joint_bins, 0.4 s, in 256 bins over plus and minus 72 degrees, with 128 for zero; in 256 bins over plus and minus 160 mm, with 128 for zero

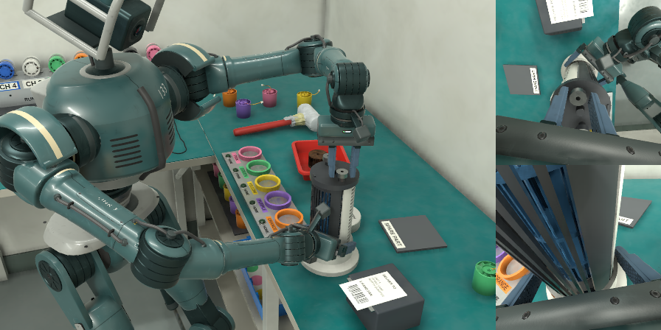R joints 71 -1 -107 68 -37 16 -72, 436 241 62, 0 88 -47, 100 0 0, 107. L joints 98 47 -83 99 -83 102 -5, 463 223 266, 0 1 -100, -85 -53 0, 32. Torso joints 405. Base. Camera 867 -685 871, -50 70 -52, 82 57 -2

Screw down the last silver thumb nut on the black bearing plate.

128 128 128 128 128 128 128 231 131 128 125 128 130 126 212 75 128 128 128 128
